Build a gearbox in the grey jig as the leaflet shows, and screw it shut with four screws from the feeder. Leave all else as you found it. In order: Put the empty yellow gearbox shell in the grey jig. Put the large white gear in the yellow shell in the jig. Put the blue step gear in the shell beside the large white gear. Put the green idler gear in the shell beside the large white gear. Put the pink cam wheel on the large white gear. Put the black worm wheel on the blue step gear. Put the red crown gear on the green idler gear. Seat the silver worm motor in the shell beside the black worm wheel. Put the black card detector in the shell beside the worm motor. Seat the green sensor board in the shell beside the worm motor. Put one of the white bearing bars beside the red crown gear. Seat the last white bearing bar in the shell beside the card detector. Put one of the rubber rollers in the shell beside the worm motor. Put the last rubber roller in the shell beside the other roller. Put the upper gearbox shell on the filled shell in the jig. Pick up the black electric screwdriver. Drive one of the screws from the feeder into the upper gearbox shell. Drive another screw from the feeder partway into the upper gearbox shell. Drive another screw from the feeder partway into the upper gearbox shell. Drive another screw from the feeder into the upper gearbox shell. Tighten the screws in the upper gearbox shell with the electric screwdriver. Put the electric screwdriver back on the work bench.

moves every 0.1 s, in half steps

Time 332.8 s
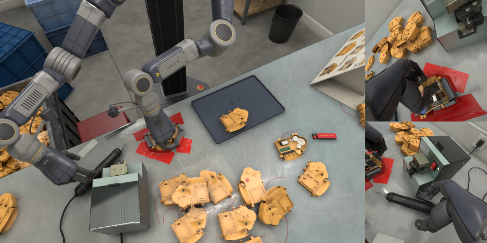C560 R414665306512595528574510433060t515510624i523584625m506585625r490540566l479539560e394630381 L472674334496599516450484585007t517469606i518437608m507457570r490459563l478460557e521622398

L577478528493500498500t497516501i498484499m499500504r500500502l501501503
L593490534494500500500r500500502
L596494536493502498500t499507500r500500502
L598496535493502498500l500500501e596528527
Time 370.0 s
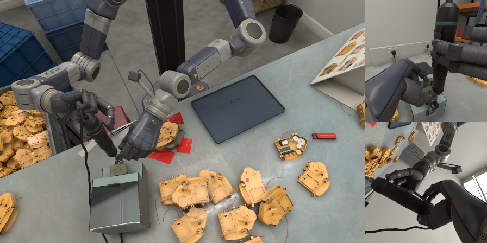C560 R443615311555496416583494555038t516522625i523575625m506575626r490543556l478542551e397654403 L450640307430567474497534594012t515472624i515434625m506457574r490459567l479461560e544622398

R510502506505500495500 L500498502
R507506502
R504510501
R502512501
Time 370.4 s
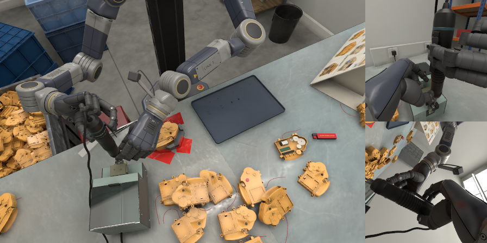C560 R444617311555497416583492555038t515522625i523575625m506575626r490543556l478542551e398656403 L450640307430567474497534594013t515473624i515434625m506457574r490459567l479461560e543622398

R502510501
hold
R501500504
Lt501500501
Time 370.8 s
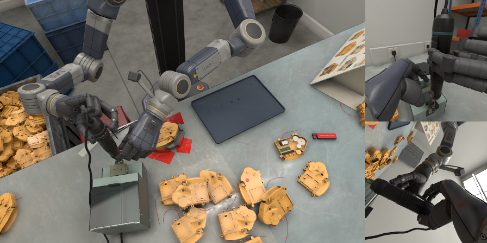C560 R444619311555497416583492555038t515522625i523575625m506575626r490543556l478542551e398656404 L450640307430567474497534594013t515473624i515434625m506457574r490459567l479461560e543622398

R501496504
hold
hold
R501496504500500498500t500516496m500490497
hold
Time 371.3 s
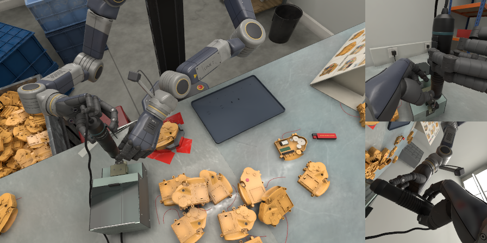C560 R444619311555496416583492555039t515522625i523575625m506575626r490543556l478542551e398656404 L450640307430567474497534594013t515473625i515434625m506457574r490459567l479461560e543622398

R503496503
Lt500500499
hold
hold
R500498502 L502500501
